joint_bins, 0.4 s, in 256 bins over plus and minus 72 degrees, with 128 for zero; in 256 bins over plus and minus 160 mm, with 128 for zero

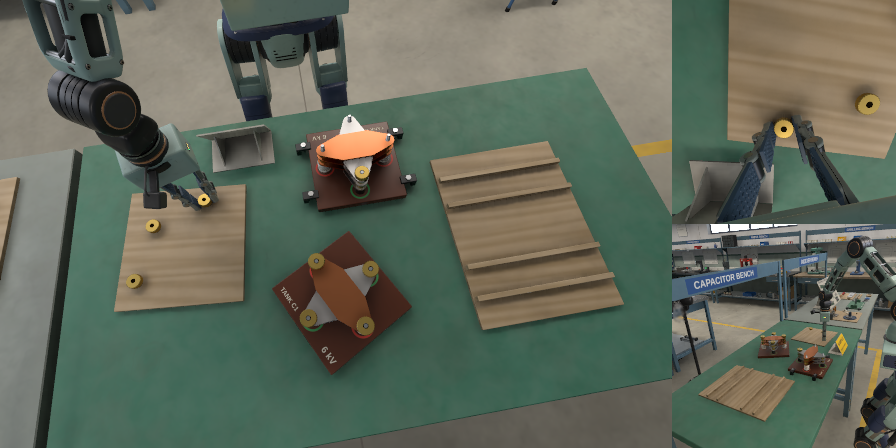R joints 21 40 -7 106 8 35 -50, 462 -213 33, 0 0 -100, 30 -95 0, 27. Torso joints 393. Base. Camera 766 32 602, -33 3 -94, 17 98 -3

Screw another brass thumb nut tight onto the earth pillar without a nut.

128 128 128 128 128 128 128 0 128 128 128 128
